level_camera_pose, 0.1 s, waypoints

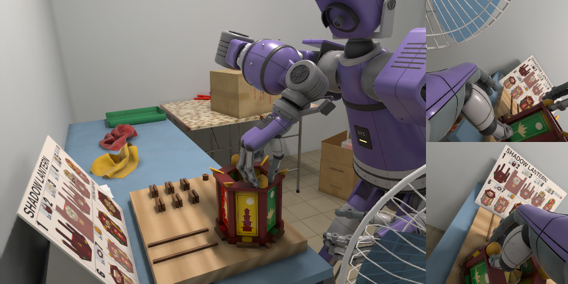R 89 294 604, 0 100 0, -98 0 -22, 20, tips 11 28 124, 24 63 125, 6 63 126, -10 43 56. L 229 373 537, -83 7 55, 55 -11 83, 70, tips 15 -4 124, 21 -89 126, 4 -89 125, -12 -90 122. Base. Camera 486, -2 32 95, 100 5 0
R522573401500600500402500478020t500500500i500500500m500500500r500500500 L557593384417507555555489583070t500500500i500500500m500500500r500500500 B500500500

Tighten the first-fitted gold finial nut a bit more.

R522573401500600500402500479024t501498500i500503500m500502500 L557593384418507556555490583070i500501500 B501500500
